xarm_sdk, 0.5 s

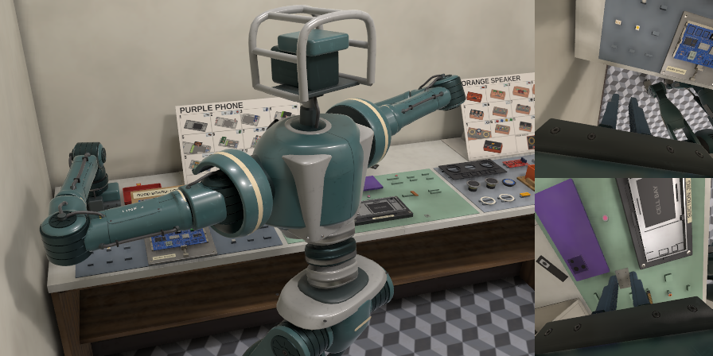R 226 -410 71, 0 1 -100, -83 56 0, 22. L 398 332 156, -1 0 -100, -50 -87 0, 18. Base. Camera -716 888 953, 61 -63 -48, -71 -70 1
right.set_servo_cartesian([225.8, -409.5, 71.3, 179.8, 0.2, -124.0])
right.set_gripper_position(166)
left.set_servo_cartesian([398.3, 331.9, 156.3, 179.8, 0.5, -29.7])
left.set_gripper_position(141)
base.move(0.0, 0.0, 0.0)

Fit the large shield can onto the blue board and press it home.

right.set_servo_cartesian([302.1, -315.8, 75.0, 179.9, 0.6, -123.1])
right.set_gripper_position(146)
left.set_servo_cartesian([398.3, 331.9, 156.2, 179.7, 0.5, -29.7])
base.move(0.2, 0.0, 0.0)
